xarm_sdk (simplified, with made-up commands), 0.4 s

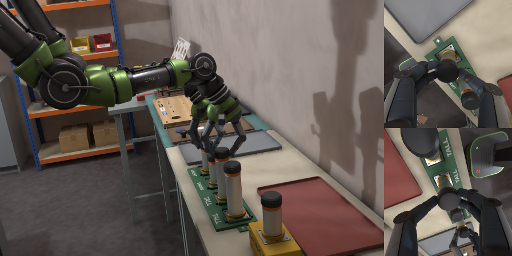R 628 -18 995, -12 2 -99, -98 15 13, 34, tips 0 -26 144, 12 25 146, -12 26 146. L 605 177 943, -3 2 -100, 84 -54 -4, 34, tips 0 26 144, 12 -26 146, -12 -25 146. Base. Camera 501 -1073 1439, 5 94 -33, 99 -9 -10
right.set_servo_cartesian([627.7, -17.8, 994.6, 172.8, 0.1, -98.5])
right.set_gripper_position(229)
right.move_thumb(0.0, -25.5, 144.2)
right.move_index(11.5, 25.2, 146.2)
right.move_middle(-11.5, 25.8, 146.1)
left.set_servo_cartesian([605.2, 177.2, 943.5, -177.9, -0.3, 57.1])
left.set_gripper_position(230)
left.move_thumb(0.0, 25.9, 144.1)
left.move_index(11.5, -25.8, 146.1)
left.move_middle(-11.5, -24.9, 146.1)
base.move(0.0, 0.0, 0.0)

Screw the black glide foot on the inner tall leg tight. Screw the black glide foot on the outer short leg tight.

right.set_servo_cartesian([627.5, -18.7, 993.6, 173.5, -0.1, -160.5])
right.set_gripper_position(129)
right.move_thumb(0.0, 0.3, 133.8)
right.move_index(11.5, 3.2, 139.3)
right.move_middle(-11.5, 4.5, 139.3)
left.set_servo_cartesian([605.0, 176.9, 942.6, -178.2, -0.2, -5.2])
left.set_gripper_position(132)
left.move_thumb(0.0, -1.4, 133.1)
left.move_index(11.5, -2.2, 138.5)
left.move_middle(-11.5, -2.3, 138.4)
